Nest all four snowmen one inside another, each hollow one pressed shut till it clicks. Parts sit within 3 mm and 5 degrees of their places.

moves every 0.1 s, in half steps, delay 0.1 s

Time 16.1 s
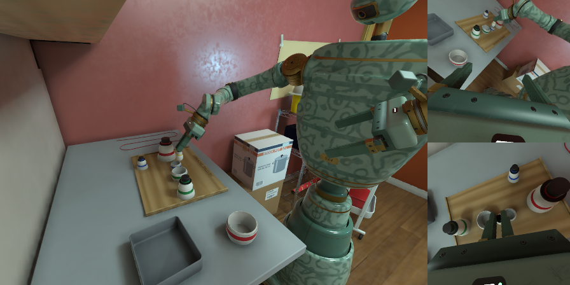C524 R467586423443580481468500595011e522540500 L569540353442556560554471579110e663541297

R506506527
hold
hold
R500500502502502500500
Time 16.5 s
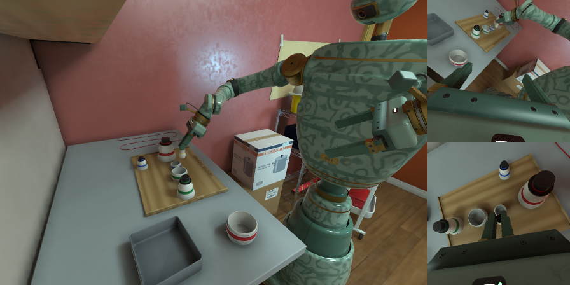C524 R468587428444581482471500596011e524536505 L569541353442556560554471579110e663541297

hold
hold
R485502494
R469508489
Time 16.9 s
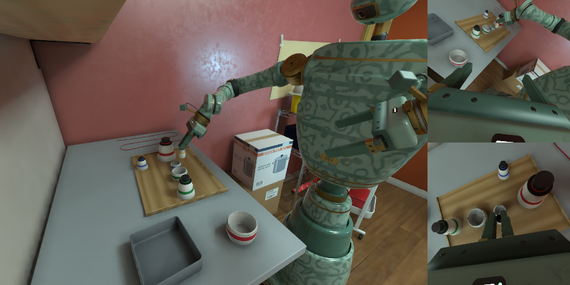C524 R467587428443581483471500596011e524536505 L569540353442556560554472579110e663541297

R469518489
R477524492
R488528496
R498530500
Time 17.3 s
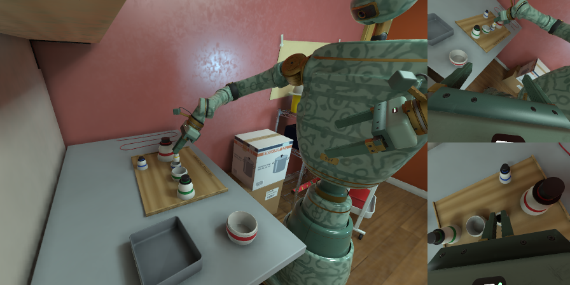C524 R461592426443581484472500596011e523540501 L569541353442556560554472579110e663541297

R500528502
R500524500
R502520500
R502512500
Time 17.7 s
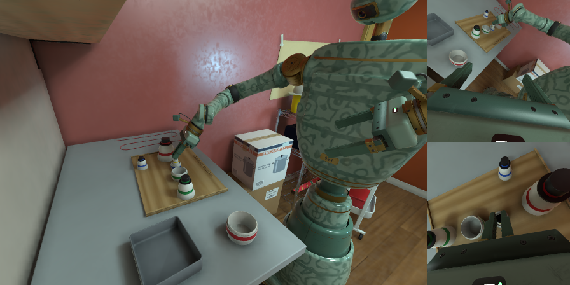C524 R461598426443581483471500596011e524542499 L569541353442556560554472579110e663541297

R502504500
R500500500500500500517
hold
hold
